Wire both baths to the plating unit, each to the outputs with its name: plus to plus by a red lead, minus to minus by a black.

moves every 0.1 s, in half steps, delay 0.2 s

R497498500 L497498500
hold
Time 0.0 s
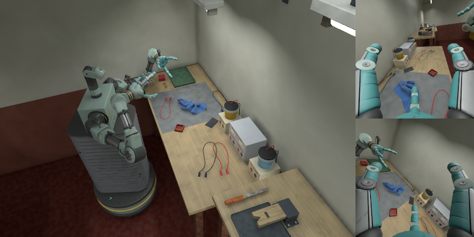C542 R443701555561507579579501439142t500418647i571541647m429541647e424746463 L465738654553507416423464448142t500582647i571459647m429459647e400794697

hold
L498496497
L498496497
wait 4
R498498497
B501497501
B504490503
B507479505
B511469507
B515460509
B518452511
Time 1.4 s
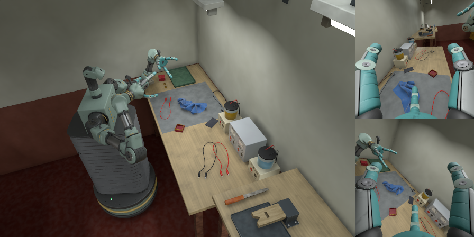C542 R445701551560508580580501440142t500418647i571541647m429541647e428747455 L466738651554507416423463447142t500582647i571459647m429459647e402794690

B520446513
B521441515
B522438515
B523437515
B523438515
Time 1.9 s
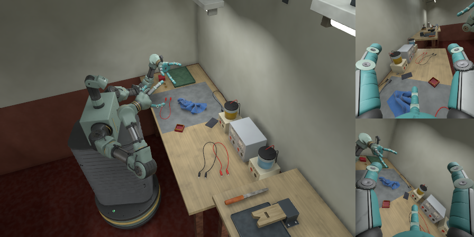C542 R457701527556507583583501444142t500418647i571541647m429541647e446747430 L473738627558507419426464444142t500582647i571459647m429459647e407794663

B522441515
B521445514
B518451512
B515458510
B512466508
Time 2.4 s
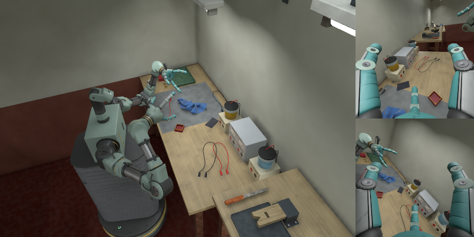C542 R473701500551507586586501448142t500418647i571541647m429541647e466746405 L483737602562507422429464440142t500582647i571459647m429459647e414795636

B509476506
B505486503
B502494501
B502492502
B503482505
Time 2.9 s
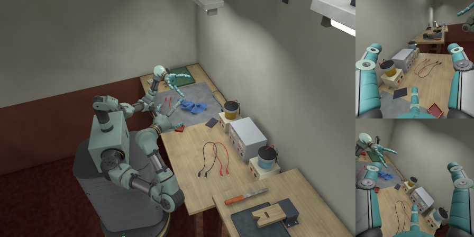C542 R479701489549507587587501450142t500418647i571541647m429541647e473746396 L488737591564507424430464438142t500582647i571459647m429459647e417795625

B506470508
B508460511
B510451513
B512444515
B513439516
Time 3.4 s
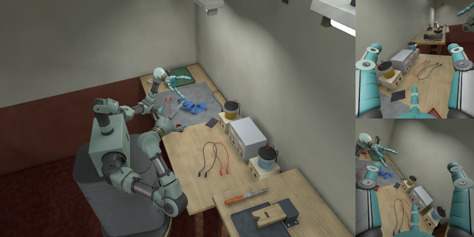C542 R484701479547507588588501453142t500418647i571541647m429541647e482747382 L489737581566507425432464436142t500582647i571459647m429459647e420794610

B513437517
B513435517
B514435517
B513438516
B512442515
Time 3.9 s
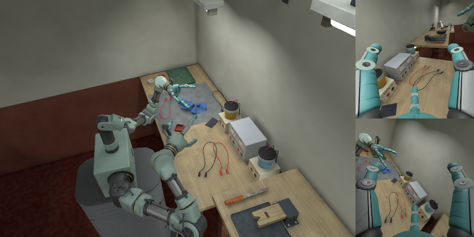C542 R497701453541507591591501458142t500418647i571541647m429541647e501746357 L496738555571507430436464432142t500582647i571459647m429459647e424795580

B511448513
B509456512
B507466509
B505476507
B503486504
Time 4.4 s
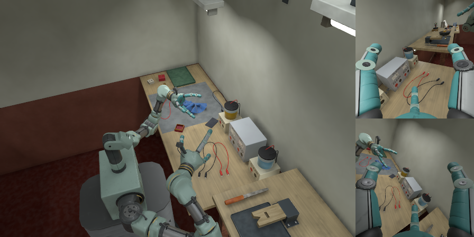C542 R510701431537507593593501463142t500418647i571541647m429541647e517746338 L504737533574507433440464429142t500582647i571459647m429459647e430795557

hold
hold
hold
hold
hold
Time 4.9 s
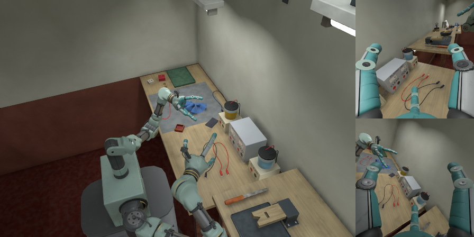C542 R512701429536507593593501464142t500418647i571541647m429541647e520746335 L504738531575507434440464428142t500582647i571459647m429459647e430794554

hold
hold
hold
hold
L507506489499504511500t500492500i493504500m507504500
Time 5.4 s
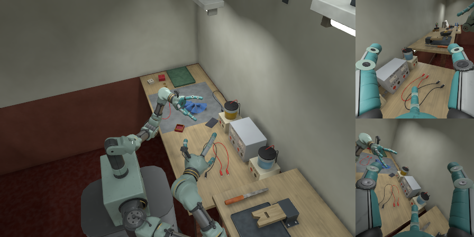C542 R512701429536507593593501464142t500418647i571541647m429541647e520746335 L505737530575507434440464428142t500582647i571459647m429459647e430794554

L521516478497508522500t500488500i489506500m511506500
L536528464495514539500t500489500i490506500m510506500
L547540453496516549500t500491500i491505500m509505500
L560548443497516561500t500494500i490506500m510506500
L568556434500516571500t500495500i490506500m510506500e572438497
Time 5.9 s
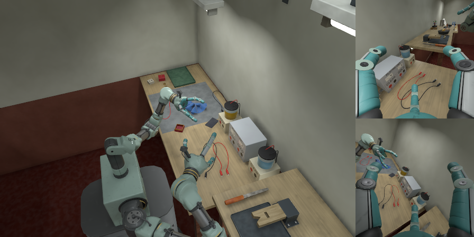C542 R512701429536507593593501464142t500418647i571541647m429541647e520746335 L508741527570516430443454432124t500570647i560465647m440465647e433790555

L574562429504514576500t500495500i491506500m509506500
L577566424509510579500t500493500i490506500m510506500
L581568421515506577500t500492500i490506500m510506500
L581570419522502577500t500492500i490505500m510505500
L579576420527498570500t500492500i490506496m510506496
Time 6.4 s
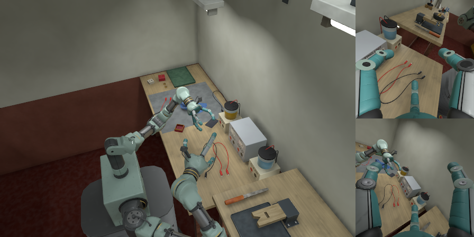C542 R512701429536507593593501464142t500418647i571541647m429541647e520746335 L523755513546547424466431437096t500561647i547473647m453473647e450776553

L575586423529494563500t500492499i490506491m510506491
L565600431528492549500t500491499i490506488m510506488e585474433
L557612440524492537500t500490498i490506489m510506489e569502436
L547622450521494527500t500488493i490505493m510505493e550528440
L539628456518494519500t500488490i490505497m510505497
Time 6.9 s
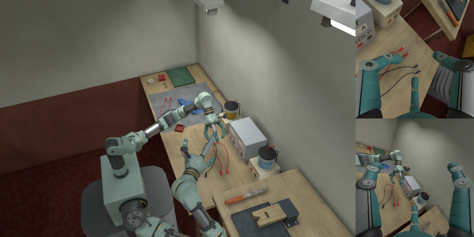C542 R512701429536507593593501464142t500418647i571541647m429541647e520746335 L538773498519574436499435424063t500548646i531483637m469483637e468766541

L533624464514496514500t500488488i494503499m506503499
L528614468511496511500t500489492i495503500m505503500
L523596474509496508500t500491496i496503500m504503500
L518578478508496507500t500493499
L512558483t500495500
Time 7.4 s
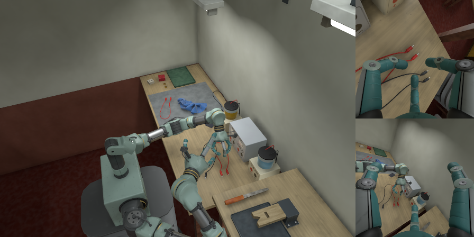C542 R512701429536507593593501464142t500418647i571541647m429541647e520746335 L546799490510583445510444418035t500530633i520488633m480488633e475774532

L507540489504498502500t500496500
L502522493t500497499i499500499m501500499
Lt500495498i495503497m505503497
Lt500499499i498501499m502501499
Lt500497499i495503498m505503498
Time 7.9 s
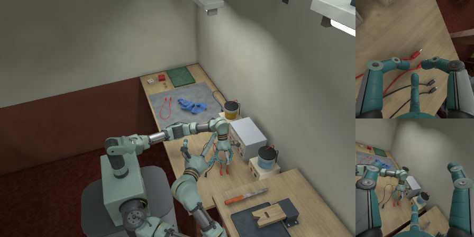C542 R512701429536507593593501464142t500418647i571541647m429541647e520746335 L549809488509585447513447416025t500522632i517490632m483490632e476778529

Lt500500501i502498502m498498502
hold
hold
hold
L496494501i501500500m499500500
hold
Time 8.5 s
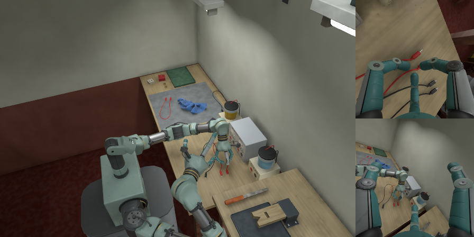C542 R512701429536507593593501464142t500418647i571541647m429541647e520746335 L549810488509585448513447416023t500520632i517490633m483490633e476778529

hold
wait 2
L501514489500502500500
L505530478
L508544468500502503500e516524465
L508546468e513528464
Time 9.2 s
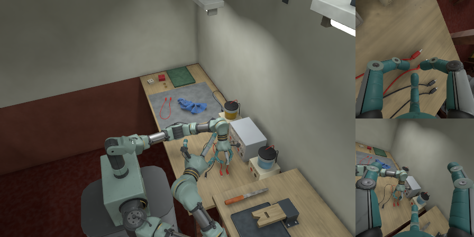C542 R512701429536507593593501464142t500418647i571541647m429541647e520746335 L549810487508585448513447416024t500520632i517490633m483490633e476778528

L505538473
L500528484
L498518491
L498512497
L497508500
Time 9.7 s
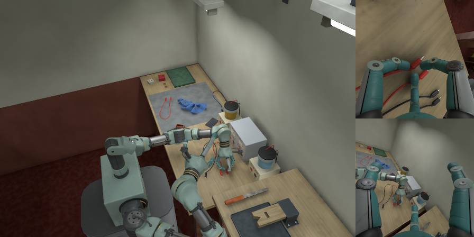C542 R512701428536507593593501464142t500418647i571541647m429541647e520746335 L550819482507585447513447416024t500520632i517490633m483490633e478783524

hold
hold
L497500500
Lm499498501
hold
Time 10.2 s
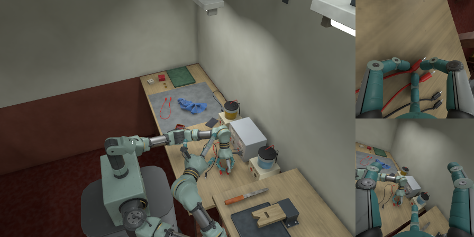C542 R512701428536507593593501464142t500418647i571541647m429541647e520746335 L550820482507585447513447416023t500520632i517490633m483491632e478783523

Lt500495500i496503500m504501501
hold
Lt500495500i496502500
Lt500496500i495502500m505502500
Lt500496500i495502500m505502500
